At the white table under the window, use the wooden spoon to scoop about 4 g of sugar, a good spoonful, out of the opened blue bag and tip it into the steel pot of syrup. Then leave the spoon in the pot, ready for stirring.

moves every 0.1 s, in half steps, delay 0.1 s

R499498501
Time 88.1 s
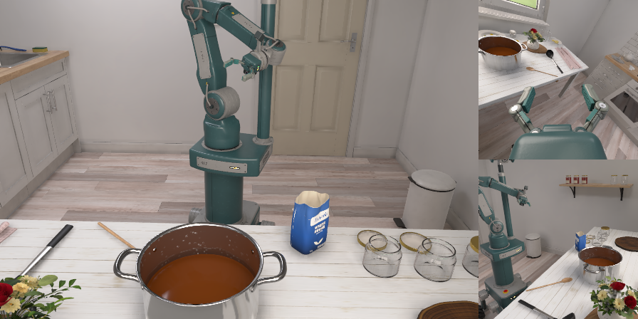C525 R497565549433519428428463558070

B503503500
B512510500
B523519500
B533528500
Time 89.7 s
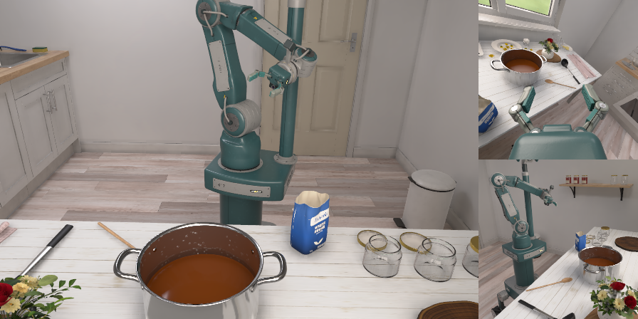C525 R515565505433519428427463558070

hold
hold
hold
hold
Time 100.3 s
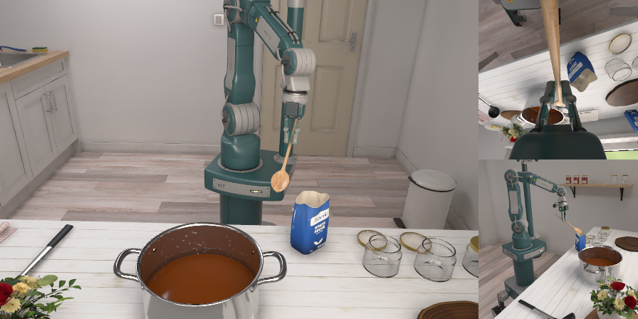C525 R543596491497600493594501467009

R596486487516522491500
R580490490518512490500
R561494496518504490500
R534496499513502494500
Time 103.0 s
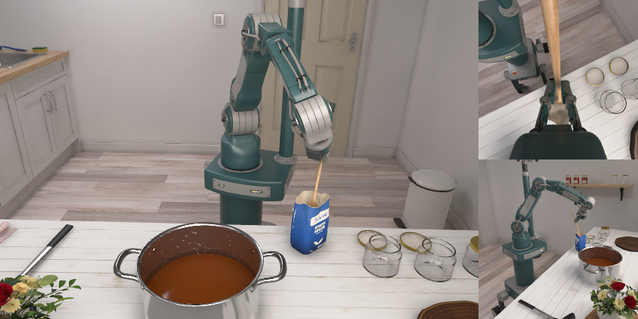C525 R555606474528574561591500458009

R490554495500500500500
R493542501490500504500
R494526505484500506500
R495514510481500509500
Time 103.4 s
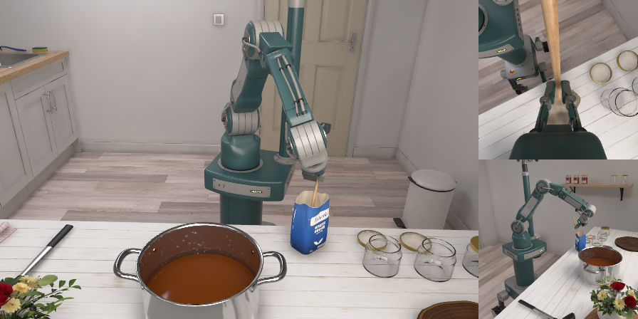C525 R554616473526578556591500458009

R499502514477500510500
R505490520474500513500
R514476536462500518500
R524466554452500521500
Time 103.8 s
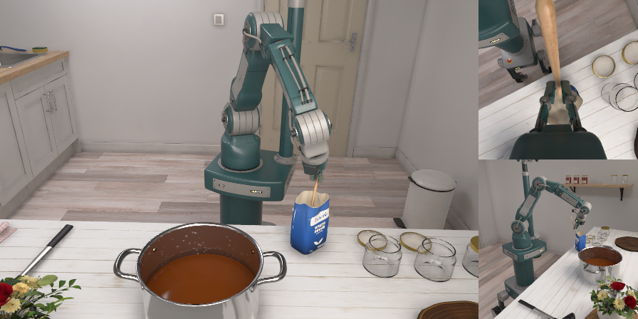C525 R555615478518590540591500458009

R528472561445500525500
R528492561442500528500
R525512558442500528500
R523524552442500528500
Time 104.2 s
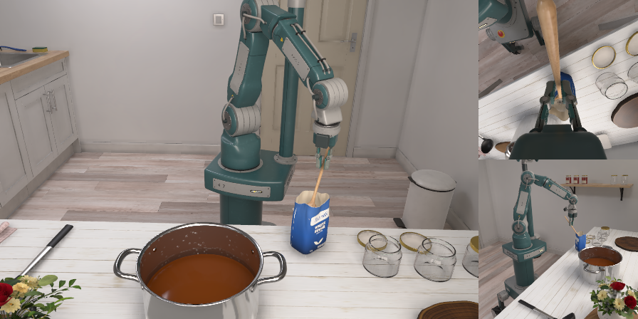C525 R561614490498600498591501458009

R519530542445500525500
R515532532448500523500
R509520522455500519500
R504504513465500515500
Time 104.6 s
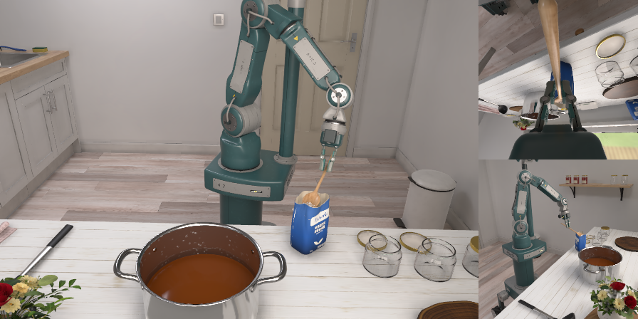C525 R565620497481590460591500458009

R501488507477500510500
R501480501483500508500
R500484500490500504500
hold
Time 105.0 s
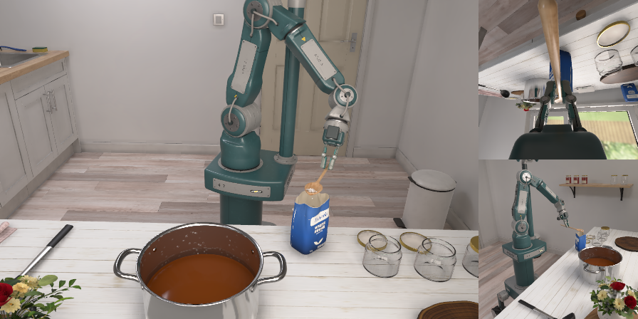C525 R566618498476582448591500458009

hold
hold
hold
hold
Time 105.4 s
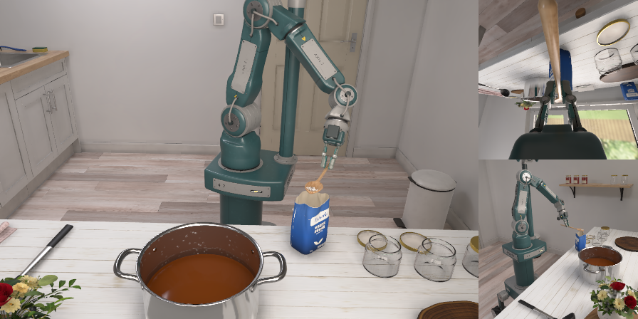C525 R565618498476582448591500458009

hold
R499494501510500496500
R499490499523502490500
R497484494529502485500
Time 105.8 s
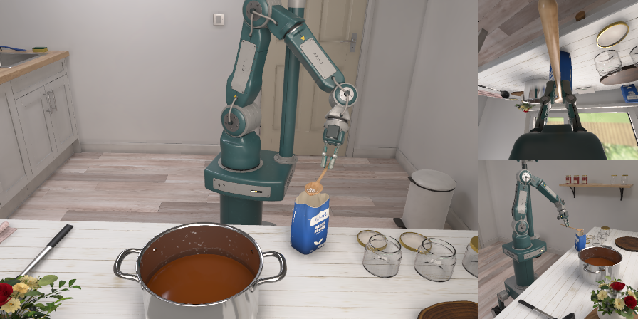C525 R565617498479587455591500457009

R496478493531500483500
R494470490534500484500
R492462485536500484500
R491458481536500484500
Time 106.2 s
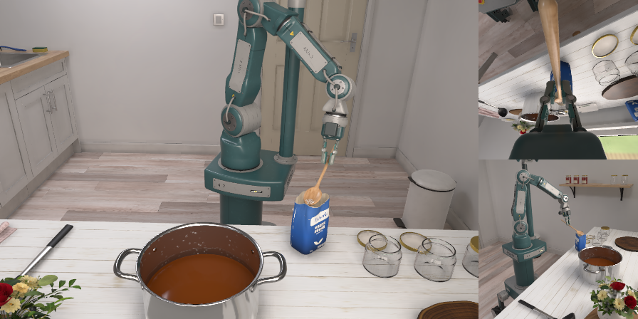C525 R565612495490597479590500457009

R490456480536500484500
R487458477538500482500
R485462474538500482500
R483466469538500482500
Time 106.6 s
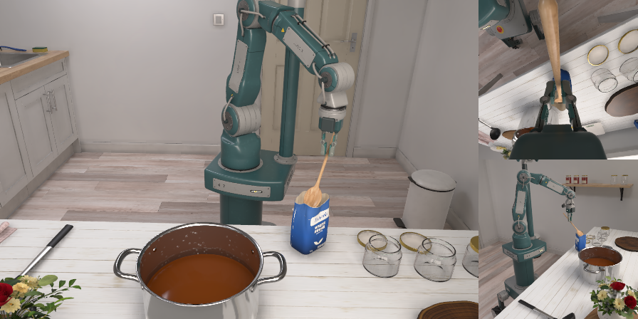C525 R562603490504600508590500457009

R482470465538500482500
R481480463538500482500
R481490463538500482500
R482502465536500484500
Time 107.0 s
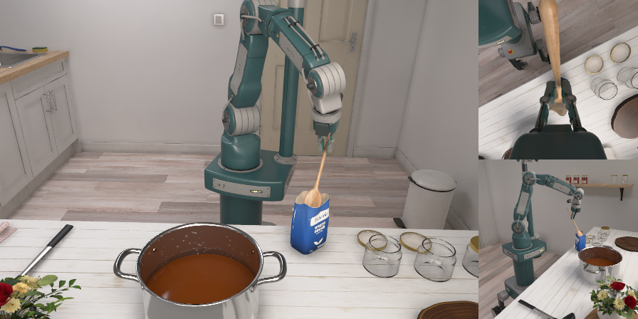C525 R559598482517592536590499457009

R484514466535500485500
R485534468531500486500
R485552471525500489500
R488562481
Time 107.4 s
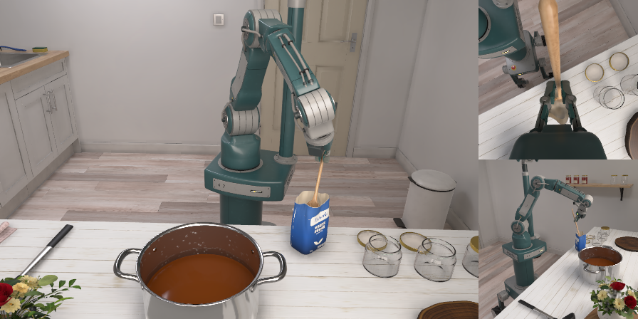C525 R555606474526579556590500457009

R492560491500500500500
R493542501488500505500
R493524507483500508500
R495512510480500510500
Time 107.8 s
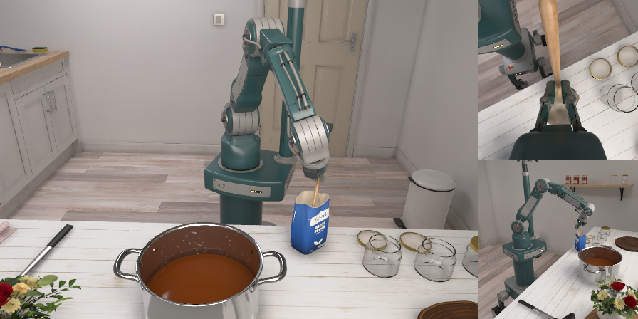C525 R554616473525582552591500457009

R499506514475500511500
R510484529466500516500
R520466546456500520500
R528468558448500525500
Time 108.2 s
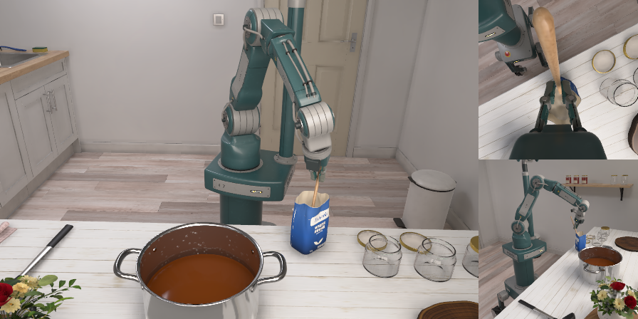C525 R557613480512596525590500457009

R530482564442500528500
R529502563437500529500
R524520557437500529500
R520530546442500528500
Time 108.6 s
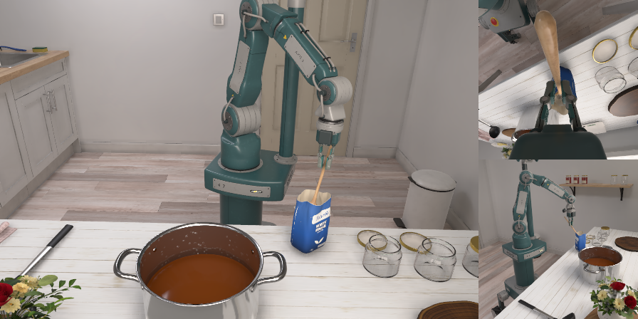C525 R562615491492598484590501457009

R518534538445498525500
R513524526452498521500
R506508516461500516500
R501492507472502511500
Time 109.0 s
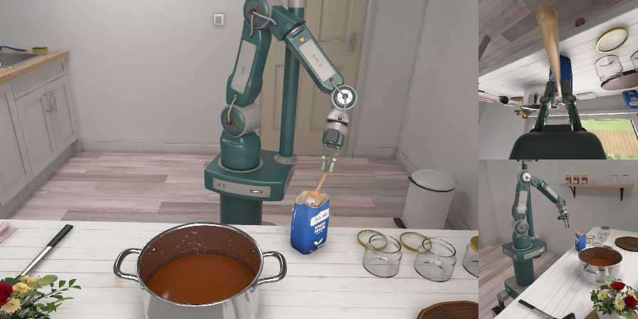C525 R566620497477584450591500458009

R500482503481500509500
R500484503488500505500
R499490501
hold
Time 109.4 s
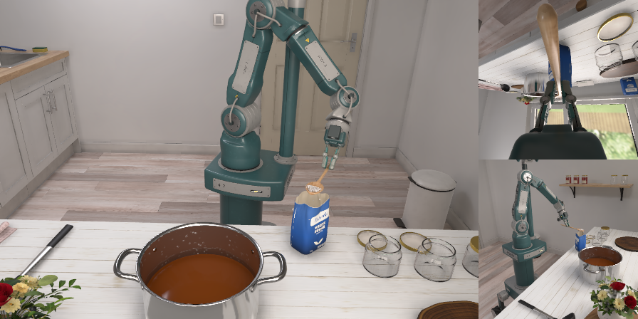C525 R566618498473577443591500458009

hold
R499498501
hold
hold
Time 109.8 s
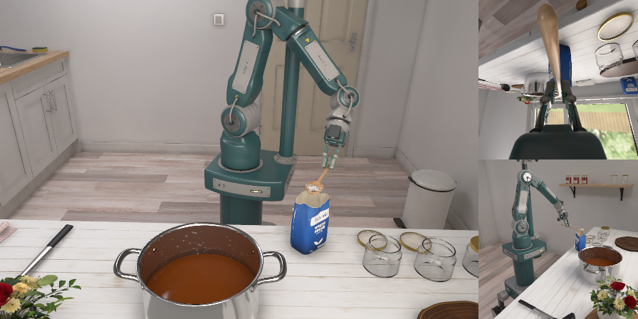C525 R566618498473578443591500458009

R489498494
R478498485
R467496475
R459496469
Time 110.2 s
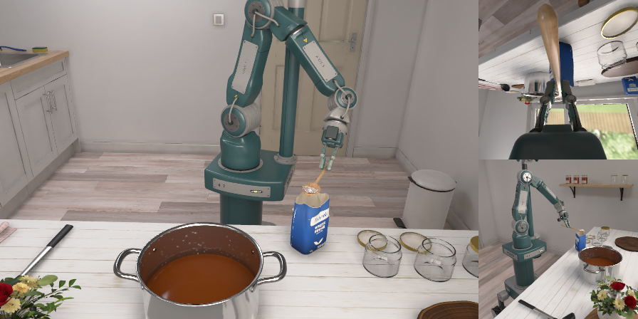C525 R562618494473578443591500458009

R454498463
R451498463
R450496462
R450496462497500500500
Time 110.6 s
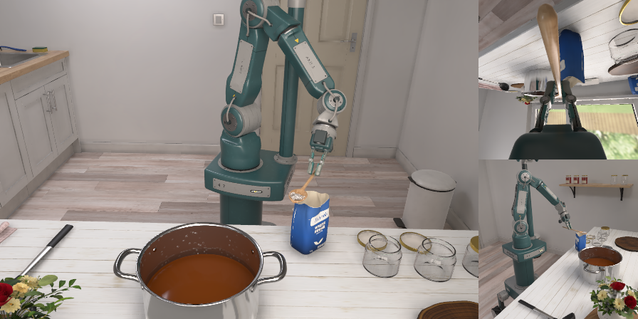C525 R552618486473578443591500458009

R451496460
R448498460499500501500
R448498460
R448496460499500501500
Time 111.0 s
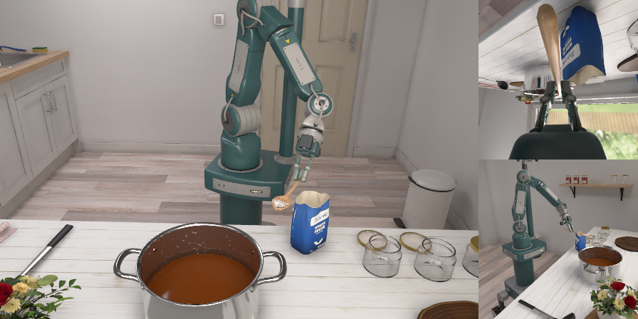C525 R541618477473577442591500458009

R447496459
R447498459
R447498459
R447496459497500500500
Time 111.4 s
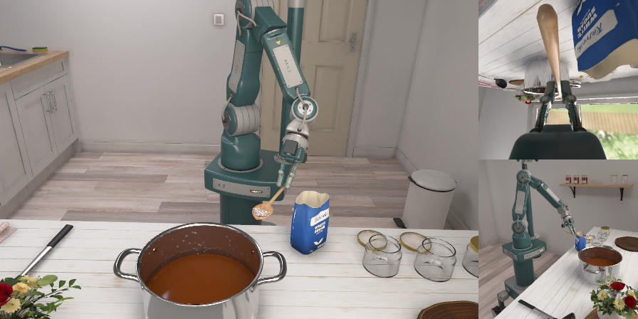C525 R529618467473577442591500458009

R446496457
R446496457499500501500
R446496457
R444496456
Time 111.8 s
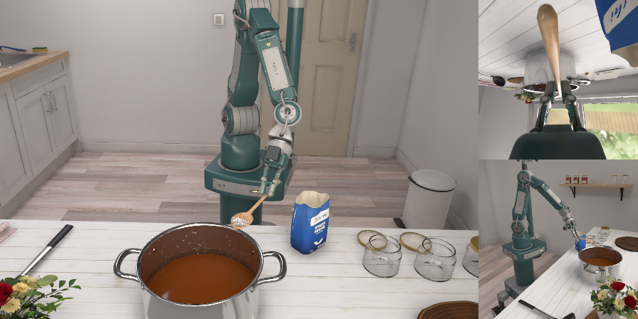C525 R518618457473577442591500458009

R442496456
R443496457
R444494456501500499500
R446492457504500496500
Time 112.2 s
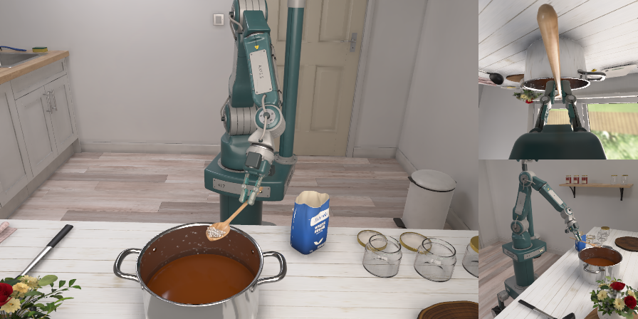C525 R505618447473577442591500458009

R461486471512500495500
R478480485517500492500
R489478494522502491500
R493478495523500490500
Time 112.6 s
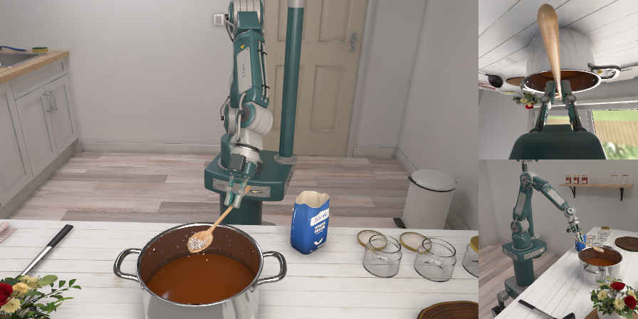C525 R500615442477585453590500457009

R496478496525500489500
R496478493526500487500
R494478490526500487500
R492478488526500487500
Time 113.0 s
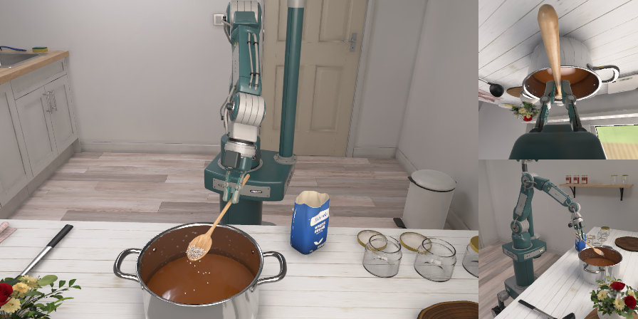C525 R499611440486594470590500457009

R492478488526500487500
R490478485525500486500
R490480482523500487500
R488482481525500489500
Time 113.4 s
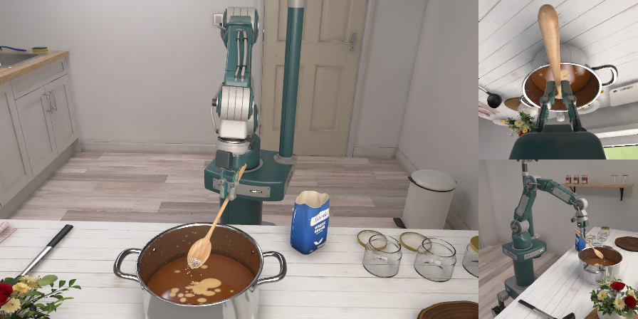C525 R497607436496600492590500457009

R487482479525500489500
R487484479525500489500
R487486479525500489500
R486488478523500490500
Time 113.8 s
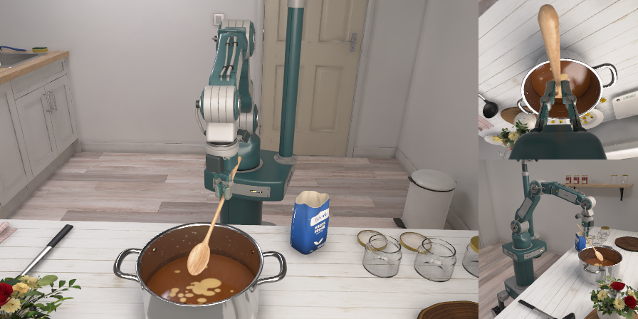C525 R494603431505599511590500457009

R489490478519500491500
R490492482515500492500
R493494493509500495500
R497498500
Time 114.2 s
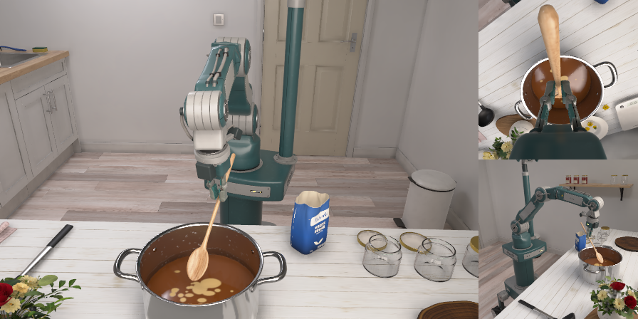C525 R493602427510597520591500458009

hold
hold
hold
hold
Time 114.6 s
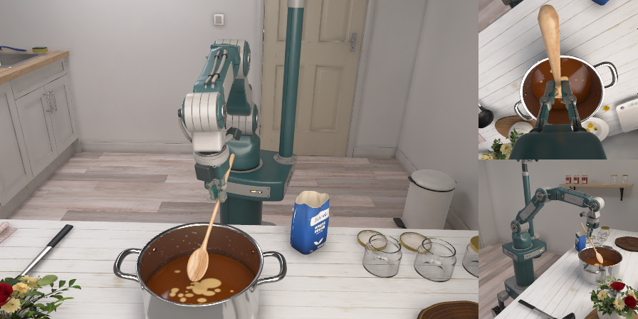C525 R493603427510597520591500458009

hold
R498494504
hold
hold
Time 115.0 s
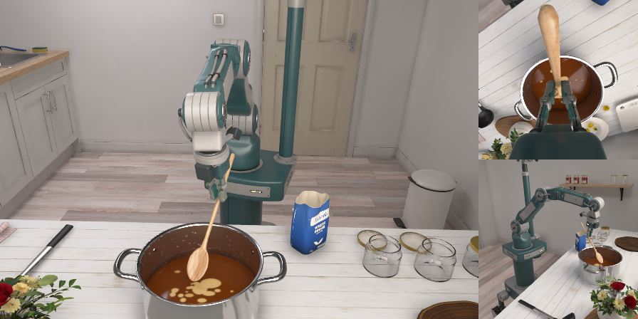C525 R493602427510597520591500458009

hold
R508474512497500503500
R517448522493500504500
R525428531490500504500
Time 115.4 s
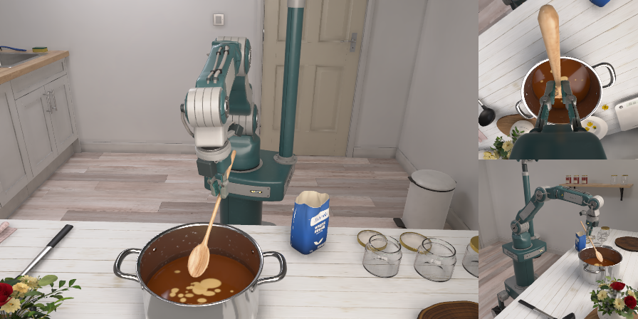C525 R495597430508598518591500458009

R532426539490500504500
R548440551490500504500
R560462562493500504500
R570480569493500504500
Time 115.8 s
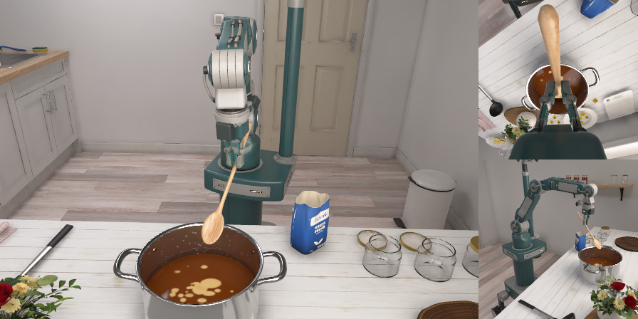C525 R507585442505599510591500458009

R574490571494500503500
R577496571496500501500
R577500571496500501500
R578502572496500501500
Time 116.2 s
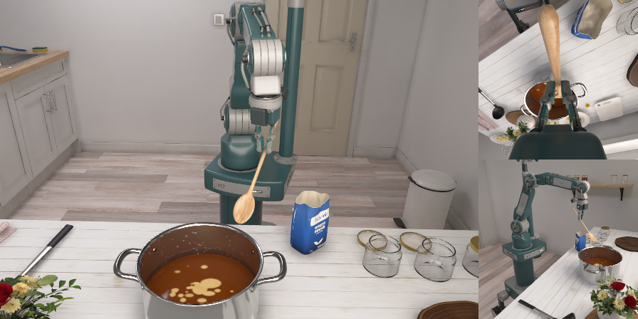C525 R522585455503600506591500458009

R578502572496500501500
R578502572496500501500
R578502575496500501500
R577504574496500501500
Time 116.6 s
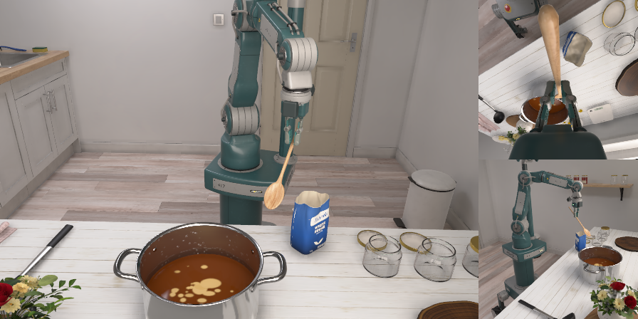C525 R542587473501600502591500458009

R577506571496500501500
R575508569497500500500
R571510565497500500500
R558514553497500500500
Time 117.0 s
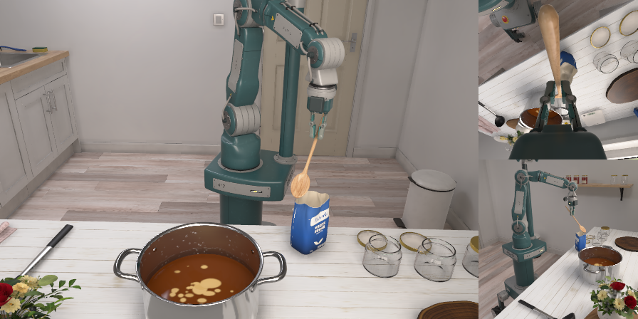C525 R556589485500600499591500458009

R542516541497500500500
R521508524
R507500507
hold
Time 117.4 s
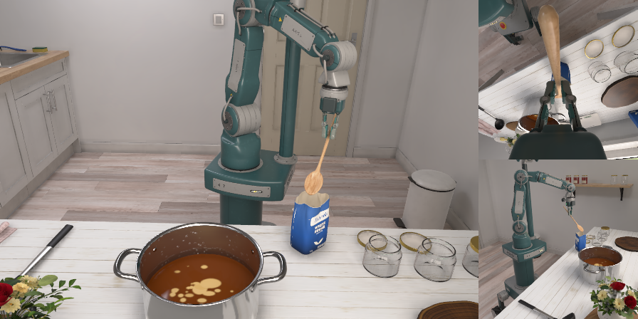C525 R562592491499600498591500457009

hold
hold
hold
hold
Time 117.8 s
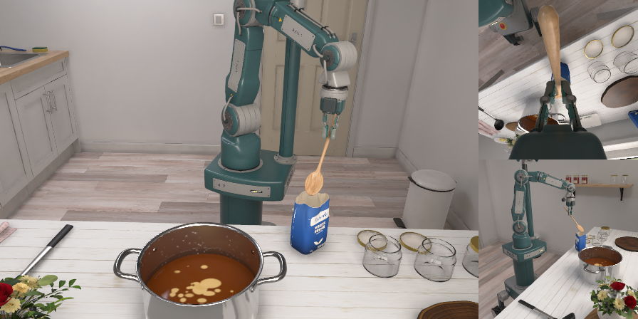C525 R562592491500600498591500457009

R497498500
hold
hold
hold
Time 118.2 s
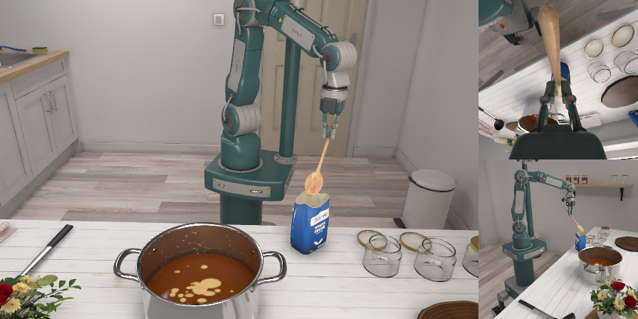C525 R562592490500600498591500458009

R494494490512500495500
R487492479525500489500
R485498471531500486500
R482506468532500485500
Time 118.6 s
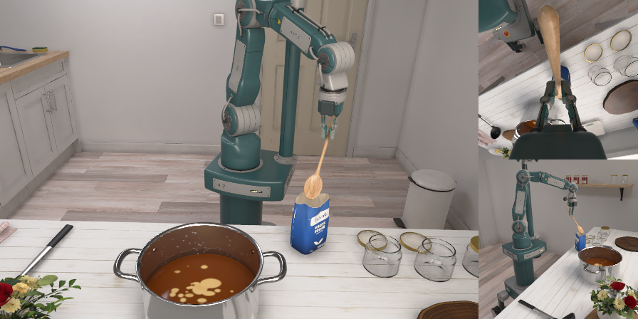C525 R560592486506599513591500458009

R484514466534500484500
R485522468534500484500
R486530469532500485500
R486538472531500486500
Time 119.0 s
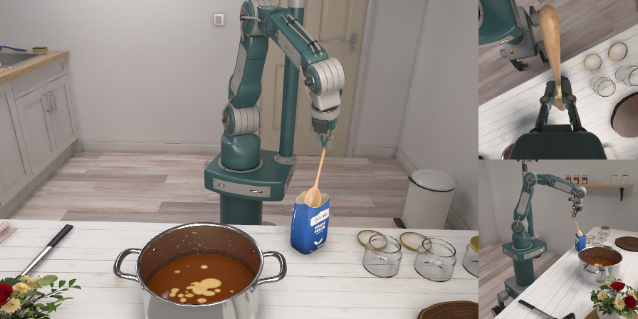C525 R557597479518591538591500458009

R486552475525500489500
R487562477519500491500
R490562485507500496500
R490556495496500501500
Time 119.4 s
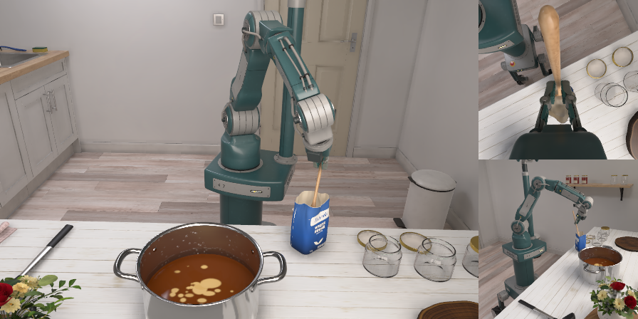C525 R555610473523583550591500458009

R493538504488500505500
R494520508483500508500
R497508511480500510500
R501502516475500511500
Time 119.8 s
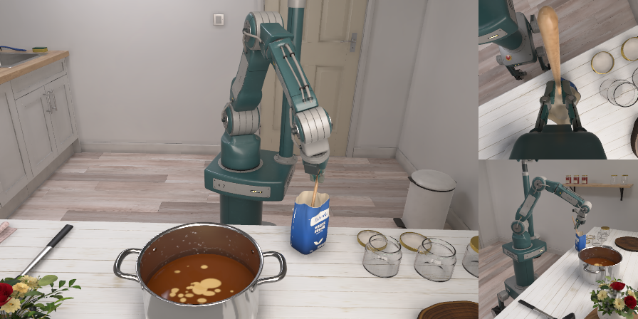C525 R554616474519589541591500458009

R510484532466500516500
R521468548456502520500
R529470560448500525500
R530486564440500529500
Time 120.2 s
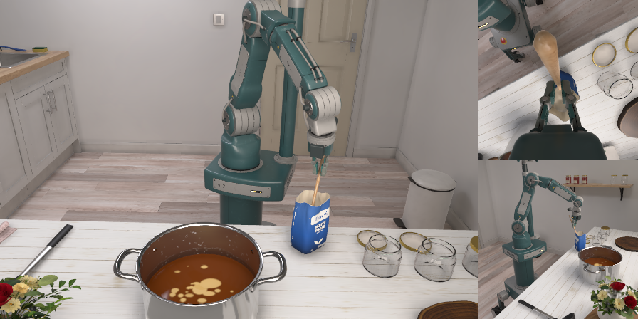C525 R558612483504599510590500457009

R526504560440500529500
R524520554442500528500
R519532545442500525500
R515536538443498524500
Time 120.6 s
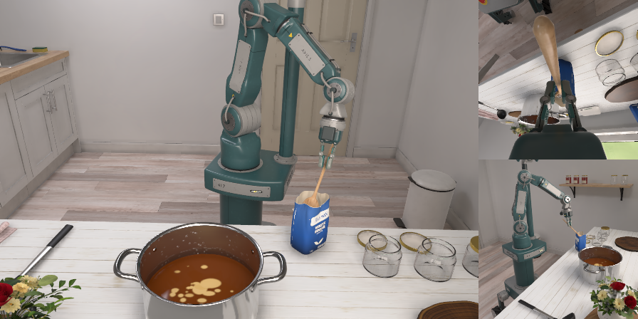C525 R563617494483592466590501457008

R511524525452498521500
R506508513462500518500
R501492507472502511500
R501482504480500507500
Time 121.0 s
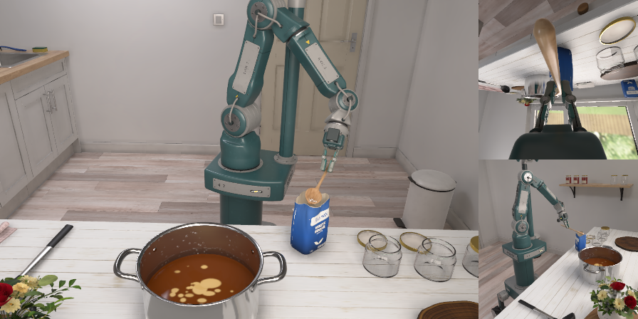C525 R565620498472575441591500458008

R501482501488500505500
hold
hold
hold
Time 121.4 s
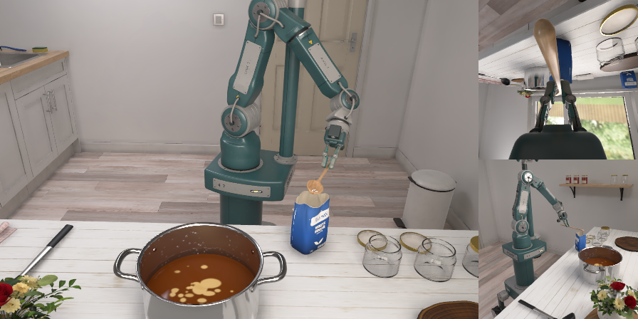C525 R566618498470572437591500458008

hold
hold
hold
hold
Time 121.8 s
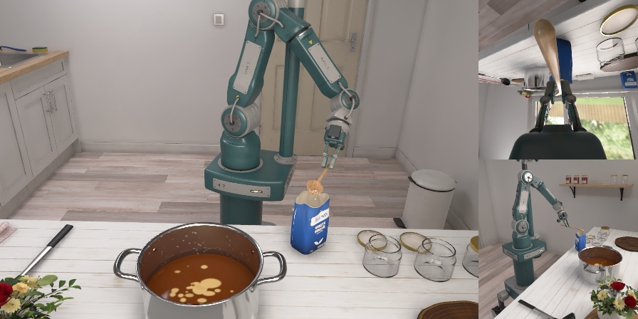C525 R566618498470572437591500458008

hold
hold
hold
hold
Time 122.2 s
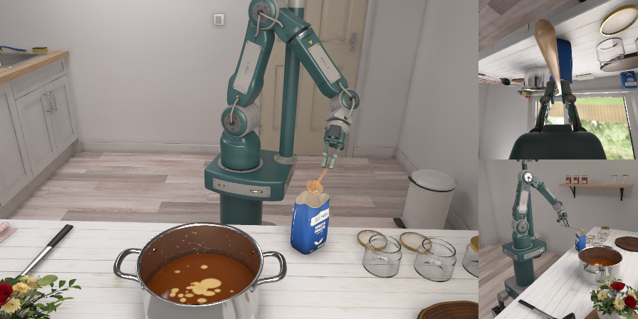C525 R566618498470572437591500458008

hold
hold
hold
hold
